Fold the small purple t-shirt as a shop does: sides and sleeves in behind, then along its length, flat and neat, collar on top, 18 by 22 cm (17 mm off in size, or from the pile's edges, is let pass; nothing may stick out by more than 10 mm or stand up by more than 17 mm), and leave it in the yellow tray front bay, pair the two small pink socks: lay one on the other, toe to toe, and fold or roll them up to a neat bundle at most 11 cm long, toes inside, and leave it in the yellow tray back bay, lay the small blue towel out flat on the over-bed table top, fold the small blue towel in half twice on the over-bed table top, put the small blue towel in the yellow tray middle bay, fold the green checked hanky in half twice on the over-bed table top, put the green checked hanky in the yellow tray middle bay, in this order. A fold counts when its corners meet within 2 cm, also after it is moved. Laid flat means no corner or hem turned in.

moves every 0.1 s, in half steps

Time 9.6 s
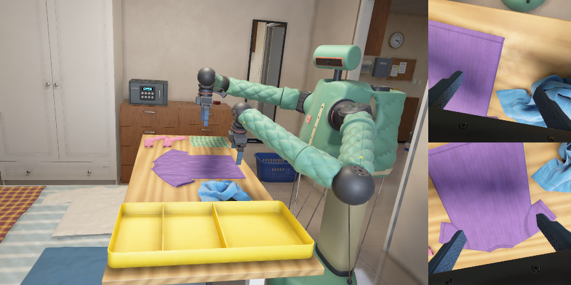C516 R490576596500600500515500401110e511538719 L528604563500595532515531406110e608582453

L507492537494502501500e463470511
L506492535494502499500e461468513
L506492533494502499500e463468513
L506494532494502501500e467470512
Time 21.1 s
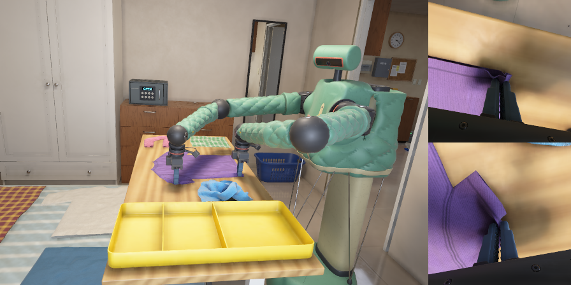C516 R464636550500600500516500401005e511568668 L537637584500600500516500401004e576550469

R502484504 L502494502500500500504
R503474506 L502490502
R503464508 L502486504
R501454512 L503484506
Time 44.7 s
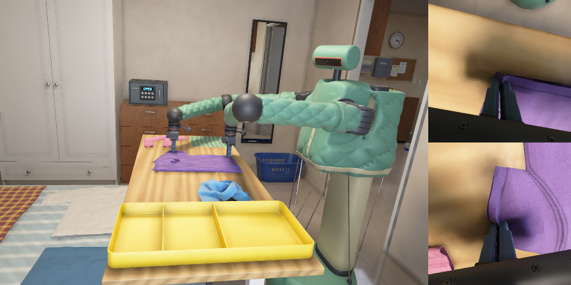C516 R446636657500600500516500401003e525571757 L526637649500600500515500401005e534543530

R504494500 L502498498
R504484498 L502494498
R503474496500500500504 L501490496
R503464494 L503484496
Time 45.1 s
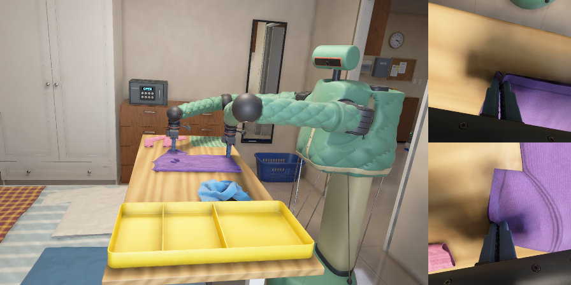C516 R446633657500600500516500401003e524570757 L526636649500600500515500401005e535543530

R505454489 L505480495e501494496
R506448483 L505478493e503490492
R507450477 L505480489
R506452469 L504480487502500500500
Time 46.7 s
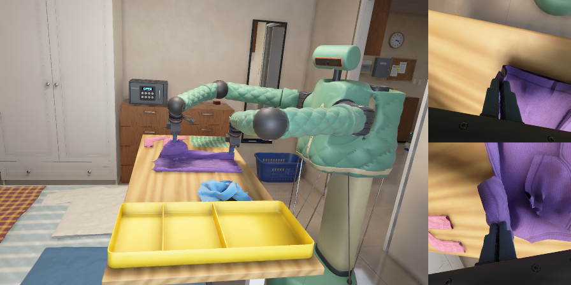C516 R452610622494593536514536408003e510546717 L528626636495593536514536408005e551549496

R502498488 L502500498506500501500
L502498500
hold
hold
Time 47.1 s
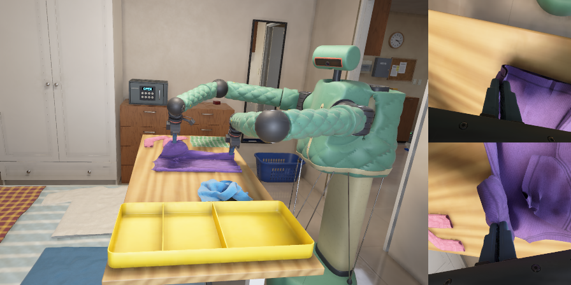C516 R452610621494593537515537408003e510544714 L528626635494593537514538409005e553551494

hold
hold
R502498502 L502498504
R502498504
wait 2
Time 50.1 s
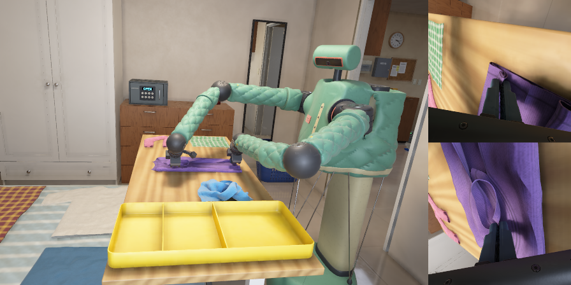C516 R456632598489571569512570430003e511542666 L529634627489571570511571430004e575572472

hold
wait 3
L502498504
R502496504
hold
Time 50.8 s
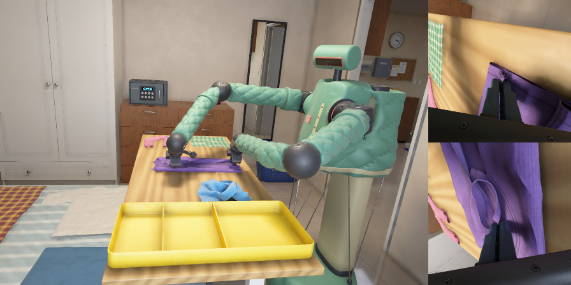C516 R456632598489571569512570430003e511543666 L529634627489571570511571430004e574572472

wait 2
R500494504500500500521 L502496504500500500520
R500492504 L503492506
R500488504 L503490506
R502488504 L503490506
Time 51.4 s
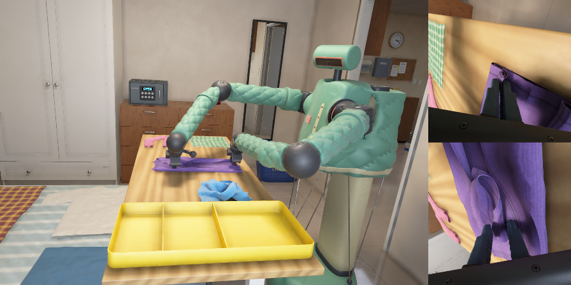C516 R455631598489571569512570430023e511542666 L529633627489571570511571430004e574572472

L502490502
R504494500 L504494498
R503494492 L503496492
R504494485 L504496487
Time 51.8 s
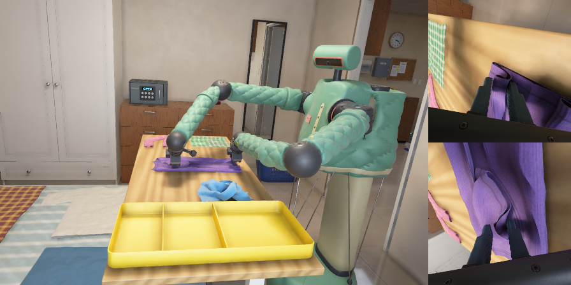C516 R456630597489571569512570430024e512541666 L529632626489571570511571430024e575571471

R505494479 L505494479
R507492473 L509494473e522494483
R510490467496500500500 L508492467496500500500e524484479
R510488465492500499500 L508488465490500499500
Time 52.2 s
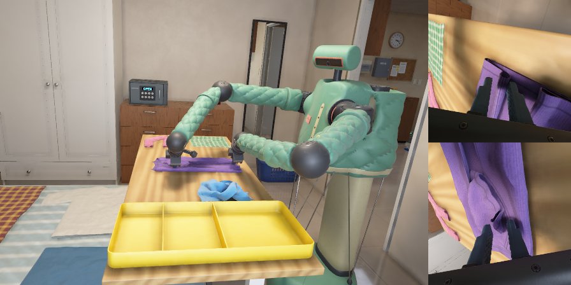C516 R457629591490572569512570429024e513542661 L531631620489571569511570430024e580569467

R507482461486500498500 L507482463484500498500
R507478461479500497500 L507478463479500497500
R508470465473500497500 L510470465473500495500
R508464467469500496500 L510464467469500496500
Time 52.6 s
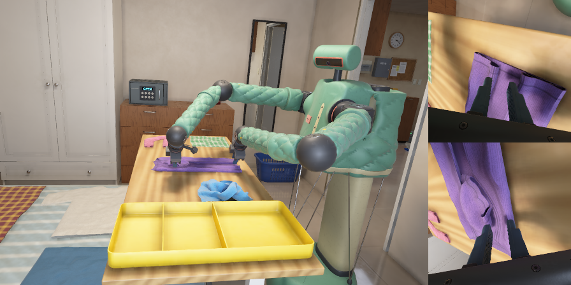C516 R458625582491581558513559420024e513541662 L532627612491581558513559420024e582561465

R508460471469500496500 L506462471469500496500
R505464479473500495500 L505466479473500495500
R504476487484500498500 L502478488481500496500
R502490498494500499500
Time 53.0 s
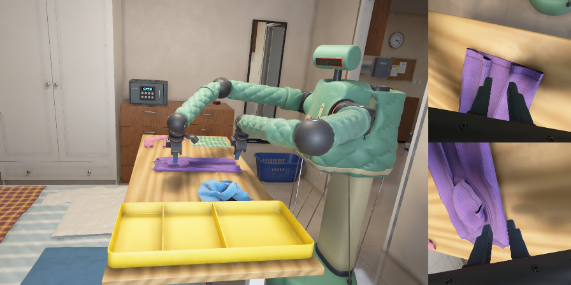C516 R459618577493590542514543411024e512538668 L533620606493590542514543411024e579551467

L502498502
Le498498500
hold
hold
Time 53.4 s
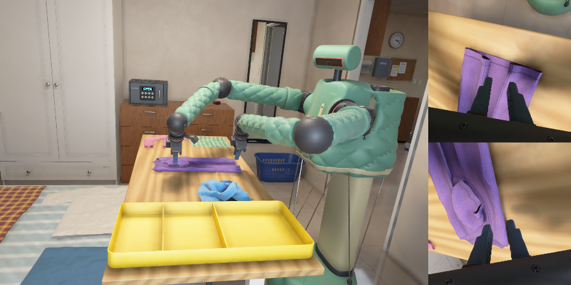C516 R459618577494591542515542411024e512538668 L533620606494591542514542410024e579549467

hold
hold
R503496508496502500514 L502498500498502500513
R504494516494504499500 L503498496498504500500
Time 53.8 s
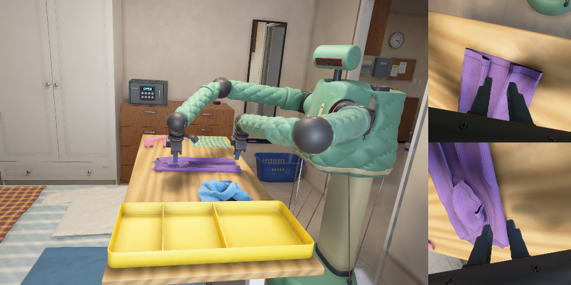C516 R459618577494591541514541410024e511538669 L533620606494591541513542410027e578549468

R503490528488506498500 L503496492494510503500
R505486540482508498500 L504496487491516505500
R507482556476512499500 L506496483489520505500
R510480563471516498500 L507496477487524506500
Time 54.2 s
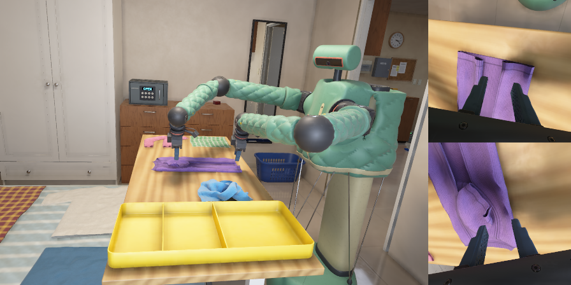C516 R460616585497596529509529405038e509538685 L533620603495593537502537407037e579548467

R514482567469518498500 L507496477485526506500
R519482570470522500500 L507496477485528506500
R525486569474524499500e507514608 L507498479487528508500
R529488571478526501500 L508498481489528507500
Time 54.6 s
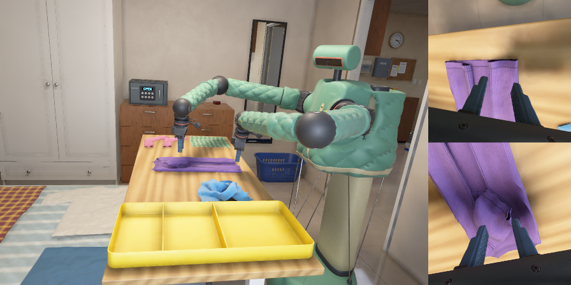C516 R463613600500600508494508401038e510538712 L535620597497596528481527405037e580545467

R535490570482530500500 L506496483489528507500e497490504
R541494573486532500500 L506496485489530507500e496488502
R545500573490532497500 L505496491491530507500e493494507
R549502568492534497500 L505498491493530507500
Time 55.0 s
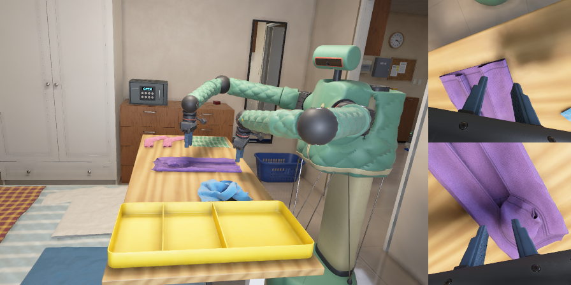C516 R472612615500600497471497404038e515539734 L536619594497598521460518410037e580542467

R555504566491536495500 L503498494493530505500
R558504559491534493500 L504498498493530505500
R560506557493534493500 L502498500493530505500
R561508549493532495500e528510559 L504500501495530505500
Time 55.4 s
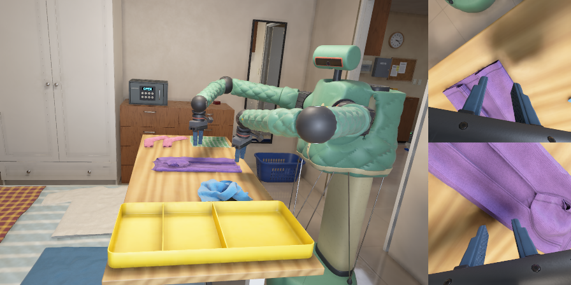C516 R484614628502599490447493416038e522542752 L536620593497599517439512421037e579542467

R564508540493534495500 L502504502495530505500e485498512
R564506528496534497500 L502506502495530505500
R567508520498536496500 L502508504495530505500
R566512512500536496500 L504512503497530504500
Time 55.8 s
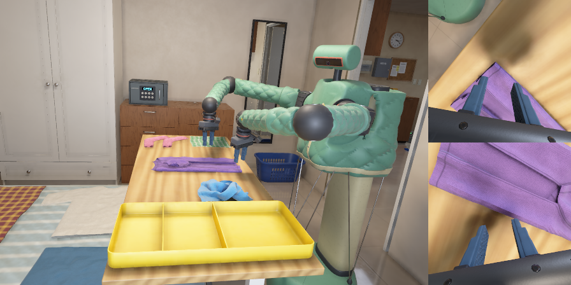C516 R497616635501599486426491433038e528542763 L536621593498599514423507437037e577541469

R563512506500536496500 L502512504497532504500
R563512504501534494500 L503514506497532504500
R565516502501534494500 L503516508496530502500
R566520500501534494500e498510498 L501516508496530502500e480504517
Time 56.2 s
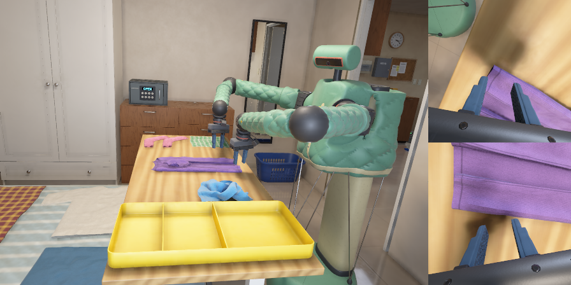C516 R511619636501599486411495455038e530543766 L536625595498599512410503457037e575543471

R570526497501534494500e496512497 L501518510496530502500
R572528495501534494500e493516491 L501518512496530502500
R562532492503528496500 L501514512496526502500
R549532492506520497500 L501510510496520502500
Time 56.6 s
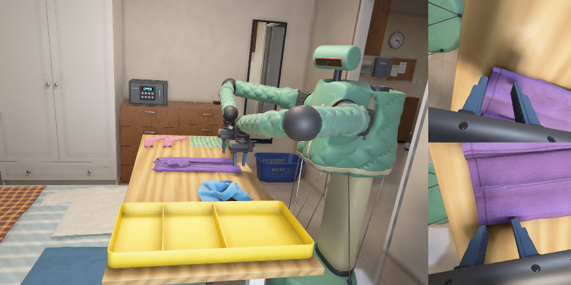C516 R525626635502599487403499478038e528546765 L536629597499600509403501478037e571543475

R533524492504512500500 L501508506498512502500
R521514493504506500500 L500504504500508500500
R512506497502504500500 L502500502
hold
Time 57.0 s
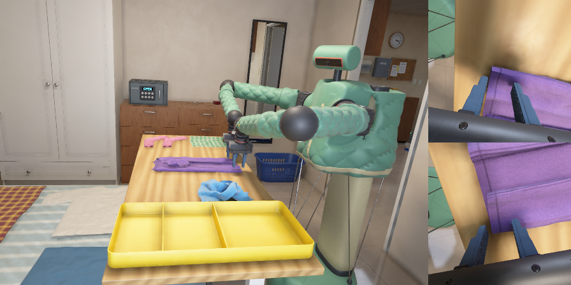C516 R530631633501599490401500484038e526548761 L536631598499600509401500485037e569544476

hold
hold
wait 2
R500498498 L502498498
hold
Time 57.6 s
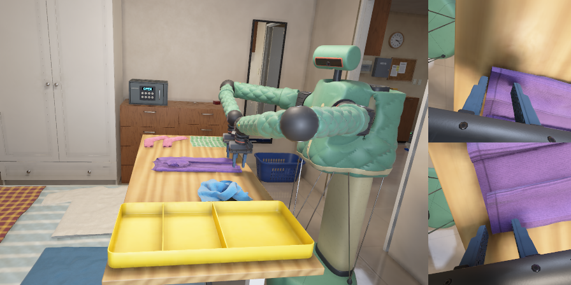C516 R530631633501599489401500484038e526548761 L536631598499600509401500485037e569544476

hold
hold
R504506500500500504500 L502506500499500504500
R504516500499500508500 L500516500499500508500
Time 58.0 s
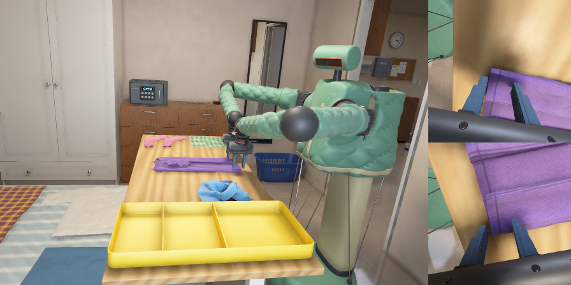C516 R530632633500599490401498484038e526548761 L536632598497600508401498485037e569544476

R504520500497500510500 L500520500499500510500
R502518502499500508500 L502518500499500508500
R502512502 L502514502499500506500
R502508500500500502500 L502510502
